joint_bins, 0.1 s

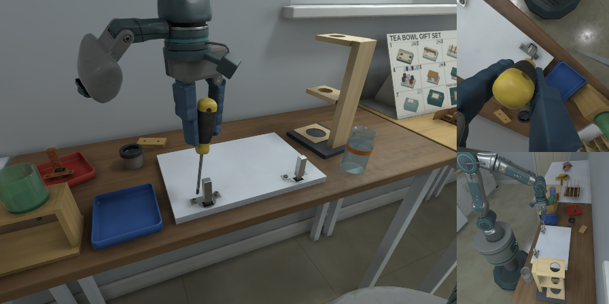R joints -9 8 117 0 55 -3, 451 66 167, 0 0 -100, -21 98 0, 30. Torso joints 55. Base. Camera 88 210 378, 73 -43 -53, -50 -86 1

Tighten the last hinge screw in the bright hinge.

131 127 127 128 129 87 58 128 128 128 128
